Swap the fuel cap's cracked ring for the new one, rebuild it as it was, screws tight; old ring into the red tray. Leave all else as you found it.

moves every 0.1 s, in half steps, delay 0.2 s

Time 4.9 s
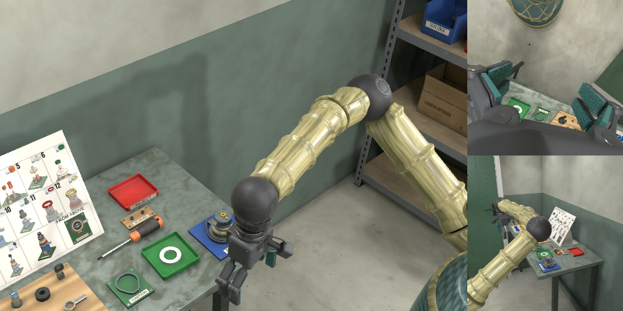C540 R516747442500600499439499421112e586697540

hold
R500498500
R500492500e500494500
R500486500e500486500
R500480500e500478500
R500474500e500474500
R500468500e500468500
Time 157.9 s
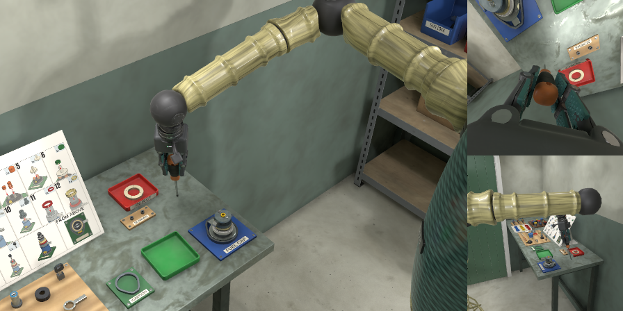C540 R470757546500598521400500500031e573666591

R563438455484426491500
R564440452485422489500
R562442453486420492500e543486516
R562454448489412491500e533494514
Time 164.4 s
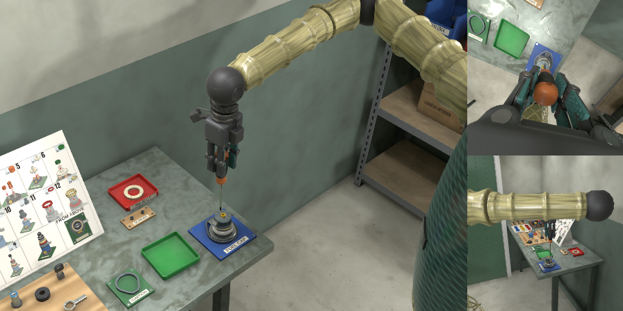C540 R501739524499600501546499589031e593664600

R501498498500400500500e506502502
R501498498501400498500
R500500500501398498500
R498498499498398499500e504502502
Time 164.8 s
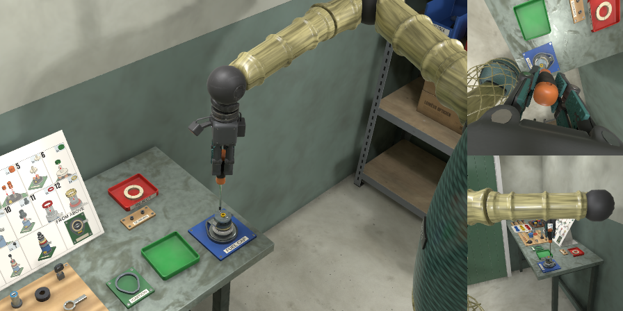C540 R501739524498600501472499596031e594663600

R501498498498400499500
R500498500500400500500
R498498499501400498500
R499500497501398498500e494500498
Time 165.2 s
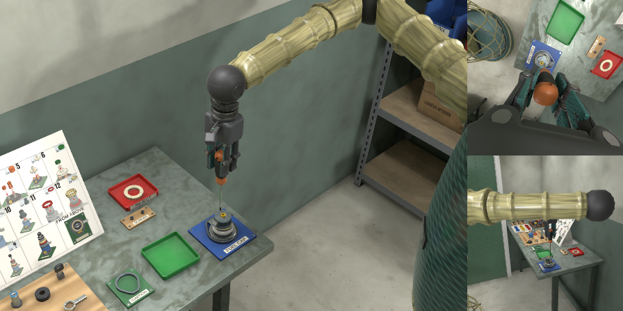C540 R501738524498600499414499550031e594663600

R499500497499400497500
R500498500498400499500
R500496500498400499500e496500498
R500498500500400500500
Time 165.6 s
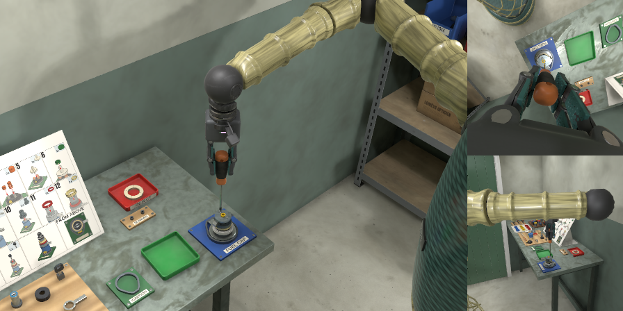C540 R501739524500600498403500476031e593662600

R499500497500400500500
R499500497500400500500e494502498
R499498497501400498500
R501498498501400498500
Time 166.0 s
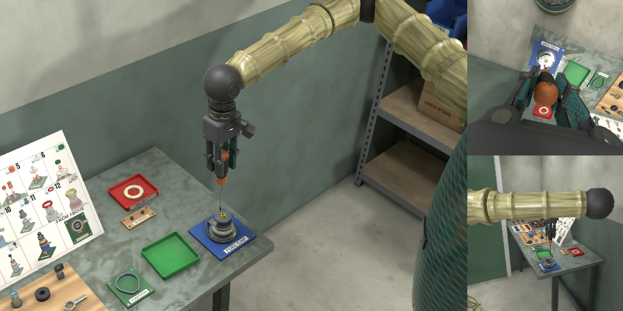C540 R500739524502600499445500416031e592662600

R501500498500420500500
R501502498500446500500e498504499
R501506498500472500500
R501510498
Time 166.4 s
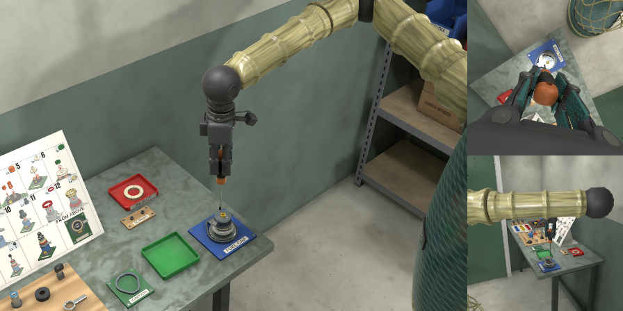C540 R500739524502600500502500400031e591662599

R500506500500526500500
R500502500500560500500
R501500498500584500500
R501500498502594501500e504506502
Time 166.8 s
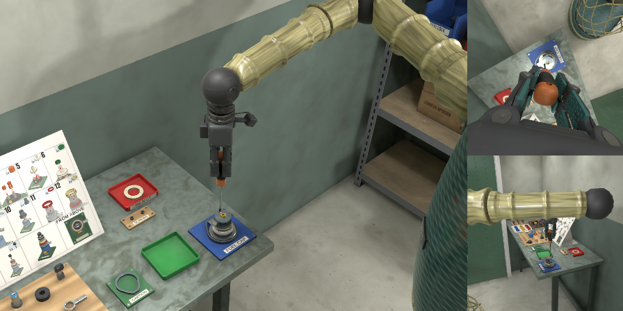C540 R500740524502600499476500403031e592662599

R501500498502598501500
R502500501500600500500
R502500501499600502500
R501500498502600501500
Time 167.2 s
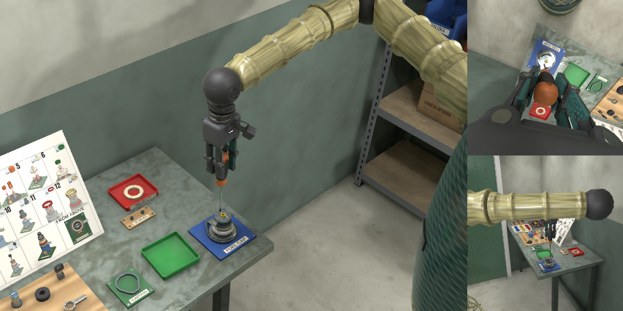C540 R501740524501600499422500437031e593663600

R501500498502602501500e502510501
R500500500500602500500
R500500500500600500500
R501500498502600501500e503504503
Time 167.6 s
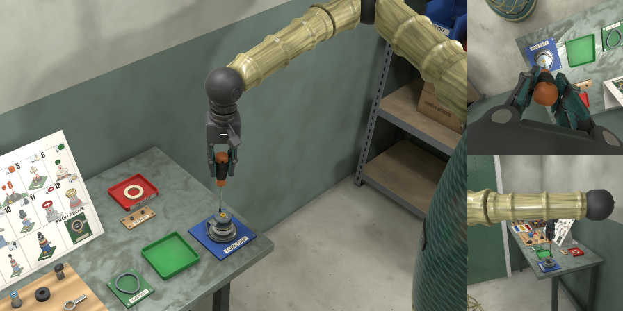C540 R501740524500600499400500508031e594664600

R501500498502598501500
R501500498500598500500
R501500498502600501500
R501500498502600501500e496506498
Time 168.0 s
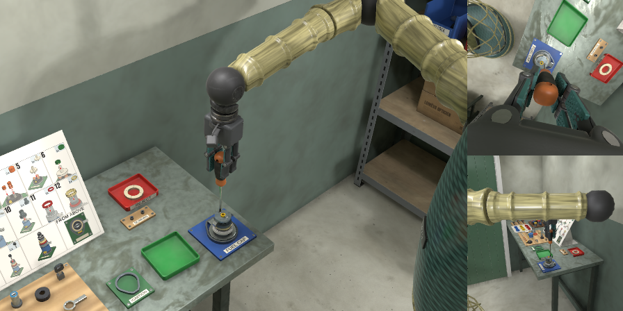C540 R501740524499600499433500574031e594664600

R501500498500600500500
R501500498502600501500
R501502498502600501500e497502501
R501502498502600501500
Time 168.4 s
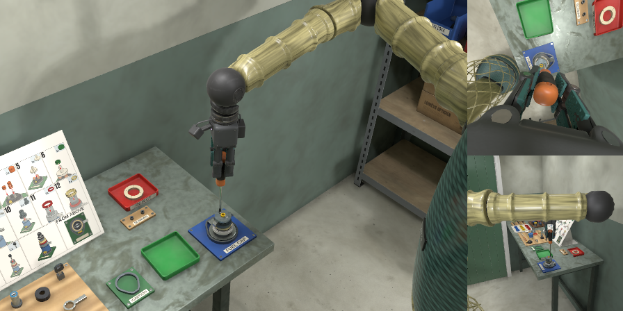C540 R501740524498600501503499600031e593664600

R501502498500600500500
R499502497500600500500e493504497
R499502497500600500500
R500502500500600500500e497508501
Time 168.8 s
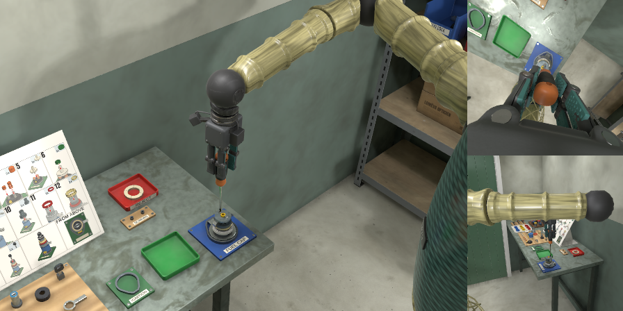C540 R501740524499600502571499571031e592665600

R500502500500600500500
R501502498502600501500
R499502497502574501500
R498502499500534500500
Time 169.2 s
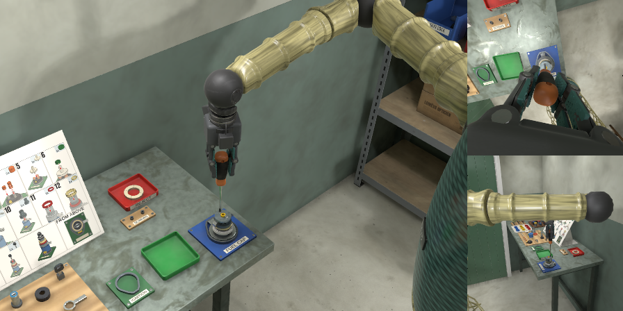C540 R501740524500600503600500496031e592665599

hold
hold
R501500498500496500500
R501494498500482500500e502506501
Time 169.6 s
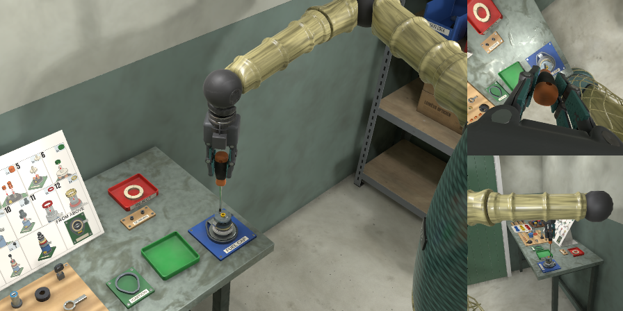C540 R501740524501600502599499487031e591665599

R501488498500464500500
R500490500501436498500
R500494500499412497500
R501498498498402499500e507498503
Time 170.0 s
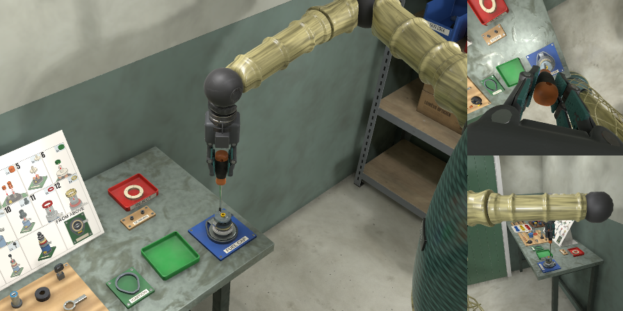C540 R501739524500600503599499516031e592665599

R501498498500400500500
R503498499500400500500
R501498498498400499500e507502503
R500498500498402499500
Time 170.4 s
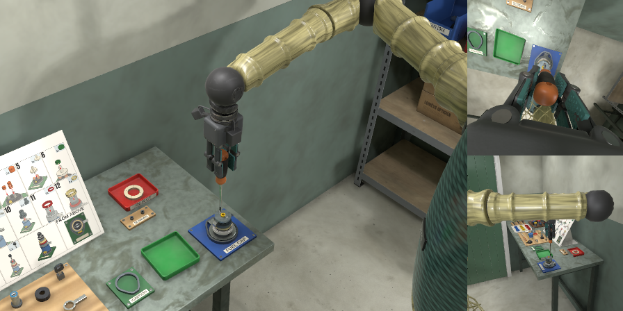C540 R501739524499600502561499579031e593664600

R500500500501400498500
R500498500500400500500e504502502
R501500498500400500500
R501500498498400499500
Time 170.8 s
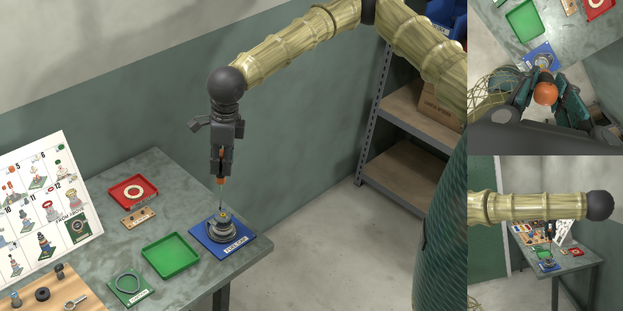C540 R501739524498600501491499600031e594664600

R501498498499398497500
R500498500501400498500e500500500
R498498499500400500500
R500498500498400499500
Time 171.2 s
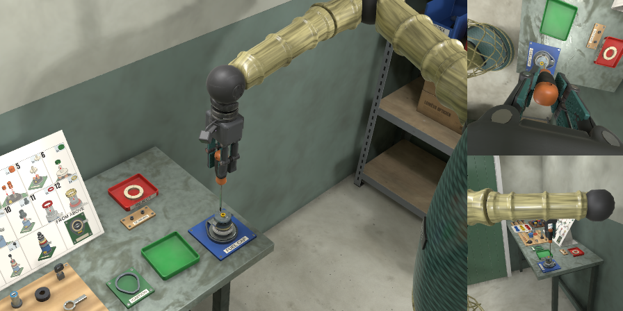C540 R501739524499600499425500566031e594663600

R500498500498398499500e498500499
R499500497500400500500
R499500497500400500500
R498500499501400498500e493498497
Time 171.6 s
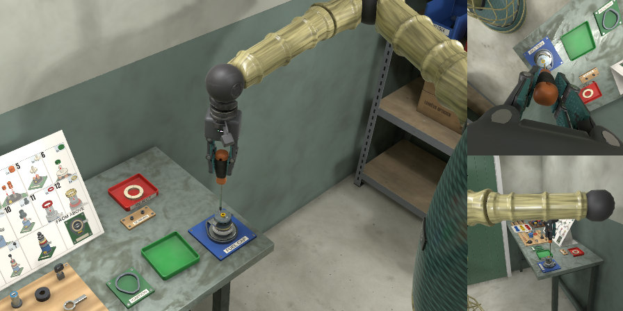C540 R501739524500600498400500495031e594663600

R498498499501400498500
R501498498500400500500e496502498
R501496498498398499500
R501500498499400497500
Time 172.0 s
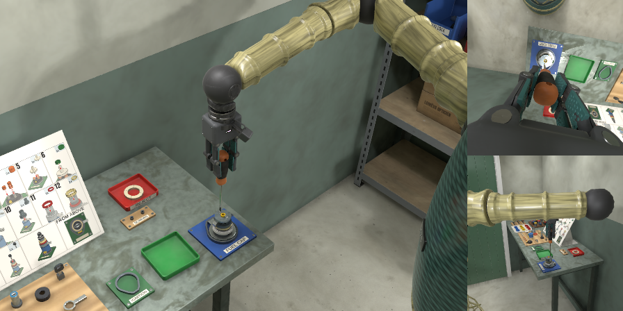C540 R500739524501600499431500428031e593663600

R499500497500402500500e494502498
R499500497500422500500
R501502498500444500500
R501504498500470500500
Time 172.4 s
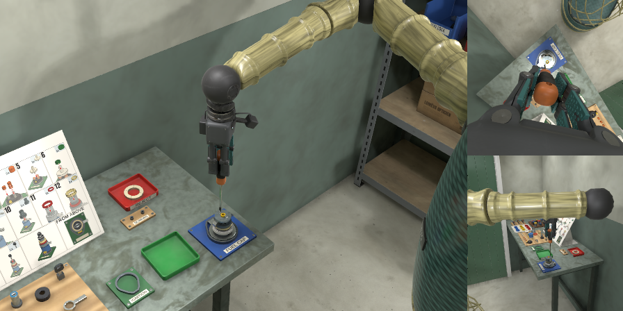C540 R500739524502600500493500400031e592663599

R501508498500492500500
R501506498500526500500
R500502500500560500500
R500500500500584500500e504508502
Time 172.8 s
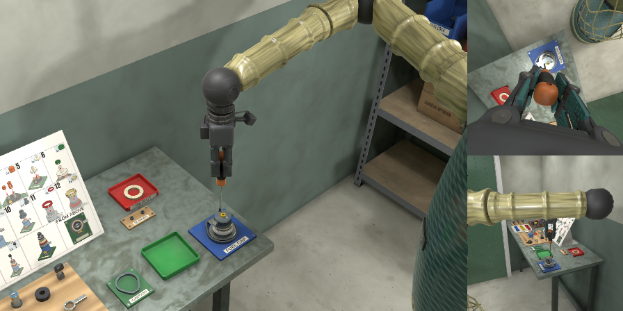C540 R500740524502600500498500400031e591663599

R501500498502596501500
R501500498502598501500
R502500501500598500500e507506503
R502500501499600502500
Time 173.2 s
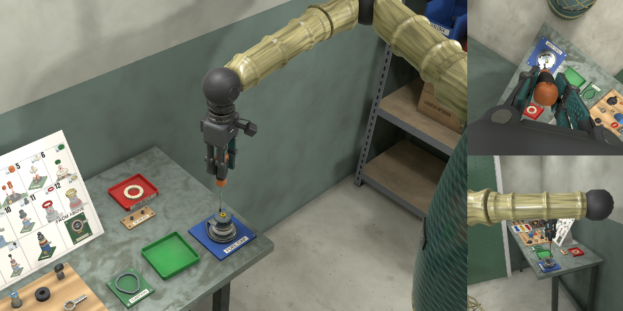C540 R500740524502600499428500430031e592663600

R503500499502600501500
R501500498500600500500
R501500498500600500500e504508502
R501500498500600500500
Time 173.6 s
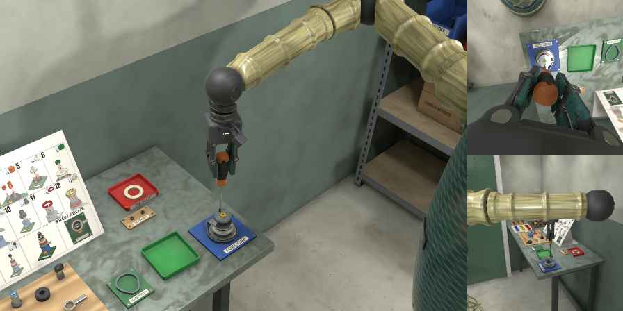C540 R501740524500600498401500489031e594663600

R501500498500600500500
R501500498500600500500
R501500498502602501500e498504499
R501500498502600501500
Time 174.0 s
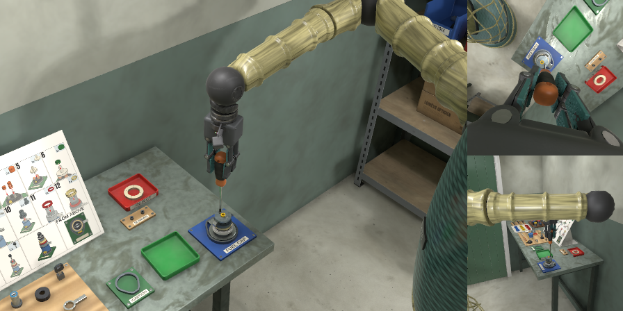C540 R501740524499600499426499568031e594664600

R501500498500600500500
R501500498500600500500e496502498
R501500498502600501500
R501502498502602501500e496508500
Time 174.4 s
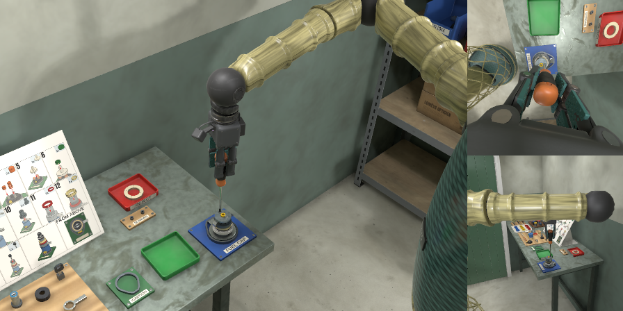C540 R501740524498600500483499599031e594665600

R499502497502600501500
R499502497500600500500
R501502498500600500500
R501502498500600500500e497506501
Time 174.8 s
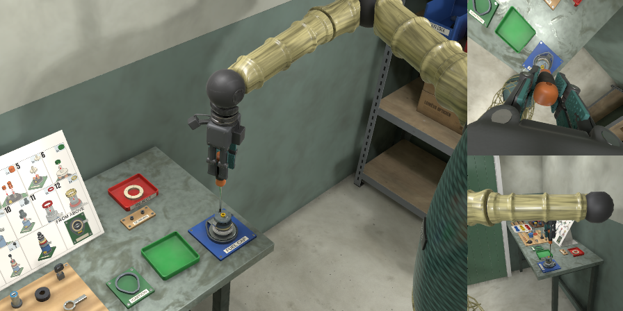C540 R501740524499600502556499583031e592665600

R501502498500600500500
R500502500500600500500
R498502499500600500500e496506500
R499502497500574500500
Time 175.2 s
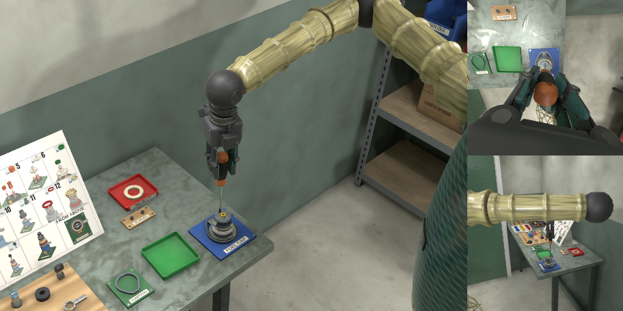C540 R501740524500600502598499521031e592665600

R501502498500532500500
R501502498500508500500
hold
hold
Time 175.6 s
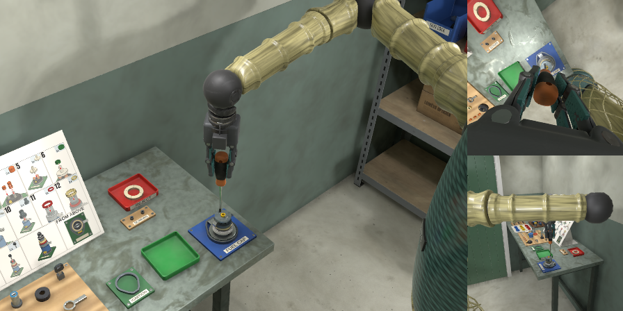C540 R501740524501600503599500487031e591666599

R500498500500488500500
R500490500498472499500
R500488500498448499500
R501492498500420500500e502500501
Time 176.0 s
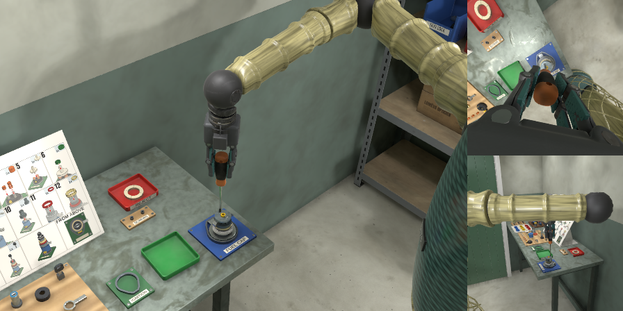C540 R501740524501600502600499497031e592666599

R501496498500404500500e504504502
R503500499501400498500
R502500501500400500500
R501498498498400499500
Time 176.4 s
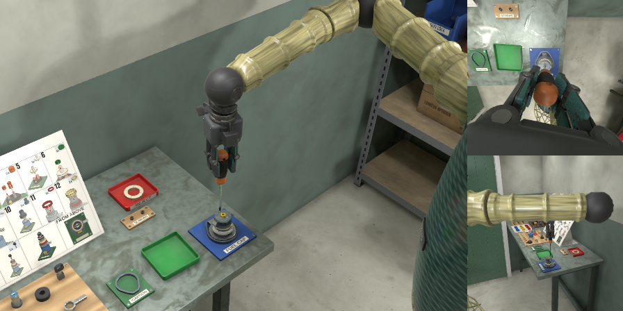C540 R501739524500600502580499560031e592665600

R501498498498400499500e506502502
R500498500500400500500
R500500500500400500500
R501498498501398498500e500498500
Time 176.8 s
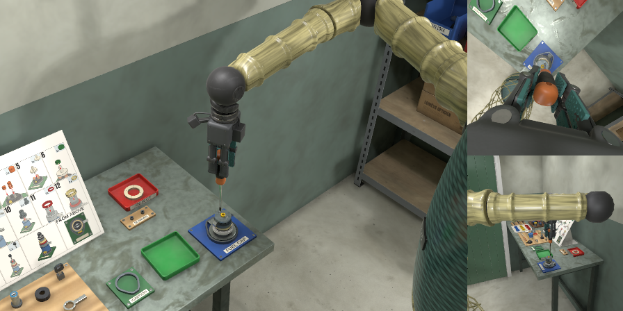C540 R501739524498600501517499598031e594665600

R501498498501400498500
R500498500498400499500
R500498500498400499500e504502502
R500498500500400500500
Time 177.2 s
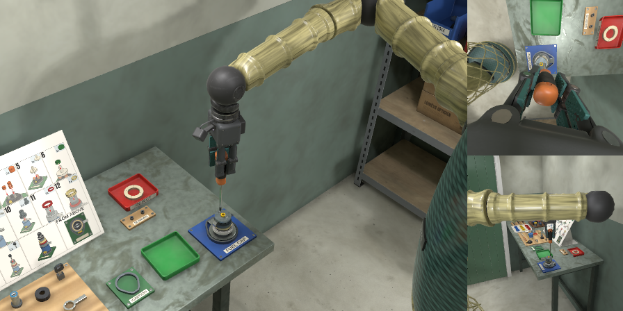C540 R501739524498600500444499583031e594664600

R498500499500400500500
R499500497501400498500
R499498497501400498500e494500498
R498498499498400499500
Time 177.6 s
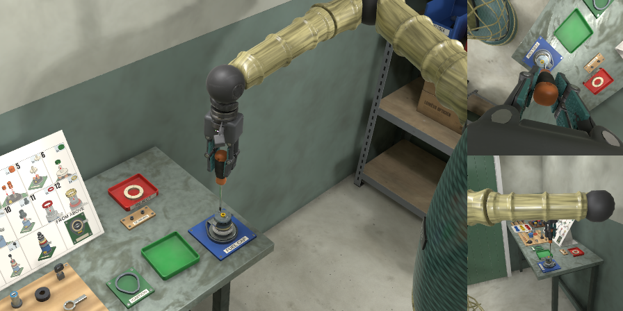C540 R501739524499600499402500522031e594663600

R500498500498400499500
R500498500500400500500e494500498
R499498497501400498500
R499500497501400498500
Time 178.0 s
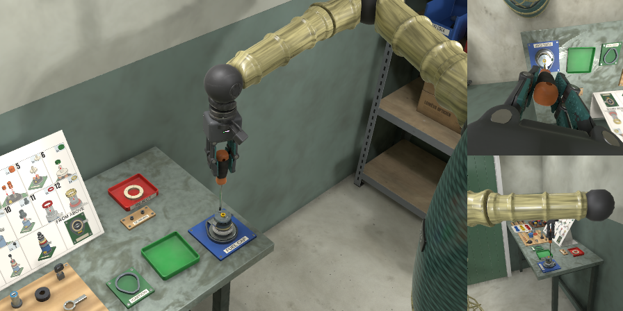C540 R501739525501600498414500449031e593663600

R499500497500400500500e496502498
R501498498498400499500
R501498498499410497500
R501500498500436500500
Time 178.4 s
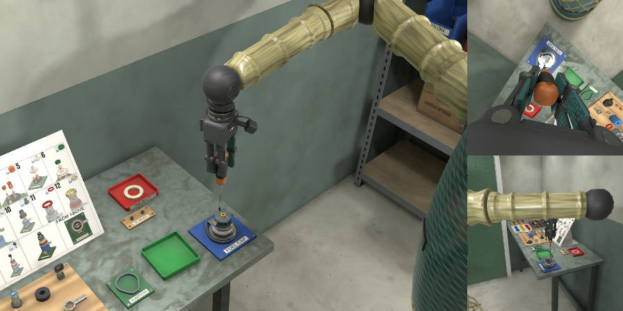C540 R500739524502600499482500402031e592663600

R499504497500462500500
R501508498500482500500
R501508498500512500500e498510499
R501504498502546501500e500510500
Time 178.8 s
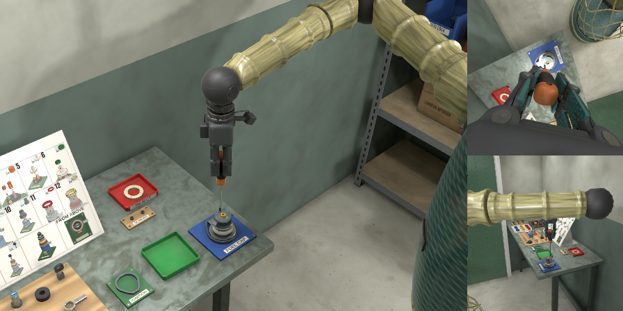C540 R500740524503600500506500400031e591663599

R500500500500574500500
R500500500500592500500
R503500499502598501500e506504502
R503500499502598501500
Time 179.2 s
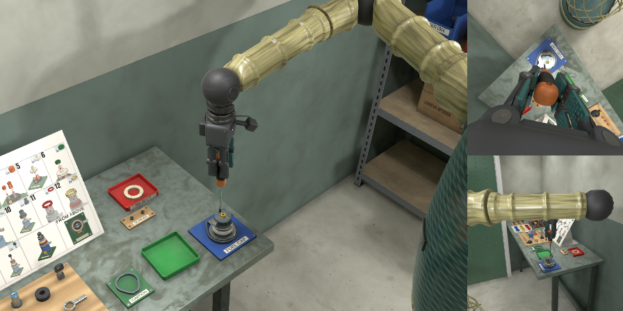C540 R500740524502600499449500414031e592664600

R500500500500600500500
R500500500500600500500e504504502
R501500498502600501500
R503500499502602501500
